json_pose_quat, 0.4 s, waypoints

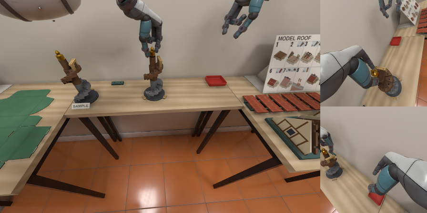R 788 -343 305, -10 27 -96, 94 34 0, 22, tips 21 28 153, 23 88 155, 9 54 93. L 762 -3 245, 1 -2 -100, -75 66 -2, 20, tips 21 -29 153, 22 -86 154, 9 -54 92. Base. Camera 256 -5 432, 68 -4 -73, -6 -100 0
{"right": {"position": [0.788, -0.343, 0.305], "rotation": [0.121, -0.570, -0.808, -0.084], "gripper": 0.022, "thumb": [0.021, 0.028, 0.153], "index": [0.023, 0.088, 0.155], "middle": [0.009, 0.054, 0.093]}, "left": {"position": [0.762, -0.003, 0.245], "rotation": [0.002, -0.413, 0.910, -0.010], "gripper": 0.020, "thumb": [0.021, -0.029, 0.153], "index": [0.022, -0.086, 0.154], "middle": [0.009, -0.054, 0.092]}, "base": [0.000, 0.000, 0.000]}

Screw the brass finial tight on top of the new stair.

{"right": {"position": [0.788, -0.343, 0.306], "thumb": [0.021, 0.029, 0.153], "index": [0.022, 0.088, 0.154]}, "left": {"position": [0.762, -0.003, 0.246], "rotation": [0.010, -0.703, 0.711, -0.009], "thumb": [0.021, -0.030, 0.153], "index": [0.022, -0.085, 0.154], "middle": [0.009, -0.055, 0.093]}}
